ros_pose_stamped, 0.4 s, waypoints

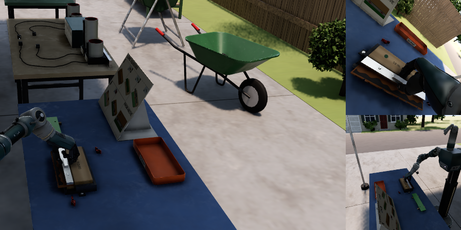R 453 -182 58, 3 -1 -100, 100 -1 3, 20, tips 15 30 125, 23 65 125, 6 65 125, -10 40 66, -21 39 60. Base. Camera 266 -1697 999, 34 84 -43, 94 -33 8
pose: {position: {x: 0.4527, y: -0.1819, z: 0.0585}, orientation: {x: 0.709, y: 0.705, z: 0.010, w: 0.014}}
gripper: {position: 0.0203}
thumb: {thumb_x: 0.0150, thumb_y: 0.0296, thumb_z: 0.1248}
index: {index_x: 0.0233, index_y: 0.0647, index_z: 0.1254}
middle: {middle_x: 0.0060, middle_y: 0.0652, middle_z: 0.1253}
ring: {ring_x: -0.0099, ring_y: 0.0402, ring_z: 0.0658}
little: {little_x: -0.0215, little_y: 0.0387, little_z: 0.0599}
base: {forward: 0.0000, left: 0.0000, turn_left: 0.000}

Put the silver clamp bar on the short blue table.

pose: {position: {x: 0.4527, y: -0.1819, z: 0.0565}, orientation: {x: 0.709, y: 0.705, z: 0.010, w: 0.014}}
gripper: {position: 0.0066}
thumb: {thumb_x: 0.0151, thumb_y: 0.0362, thumb_z: 0.1248}
index: {index_x: 0.0233, index_y: 0.0571, index_z: 0.1254}
middle: {middle_x: 0.0063, middle_y: 0.0574, middle_z: 0.1254}
ring: {ring_x: -0.0099, ring_y: 0.0401, ring_z: 0.0657}
little: {little_x: -0.0213, little_y: 0.0386, little_z: 0.0599}
base: {forward: 0.0002, left: 0.0001, turn_left: 0.001}
